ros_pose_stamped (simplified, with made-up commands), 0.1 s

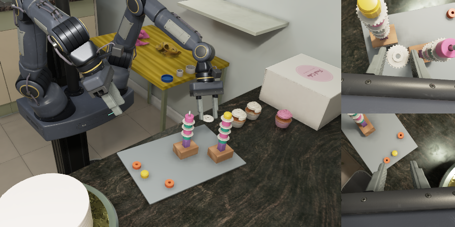R 563 -172 301, 34 34 -88, 71 -70 0, 41. L 631 164 151, 46 -27 -85, -50 -86 0, 42. Camera 1161 -596 786, -56 60 -57, 70 71 6
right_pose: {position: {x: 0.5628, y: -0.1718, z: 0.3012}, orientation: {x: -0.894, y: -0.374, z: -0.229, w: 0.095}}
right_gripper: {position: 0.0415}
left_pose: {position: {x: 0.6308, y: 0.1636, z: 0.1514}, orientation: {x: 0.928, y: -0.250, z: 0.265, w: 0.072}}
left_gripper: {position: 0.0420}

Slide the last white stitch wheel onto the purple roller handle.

right_pose: {position: {x: 0.5630, y: -0.1717, z: 0.3009}, orientation: {x: -0.894, y: -0.374, z: -0.229, w: 0.095}}
left_pose: {position: {x: 0.6225, y: 0.1465, z: 0.1975}, orientation: {x: 0.922, y: -0.275, z: 0.262, w: 0.079}}
left_gripper: {position: 0.0321}
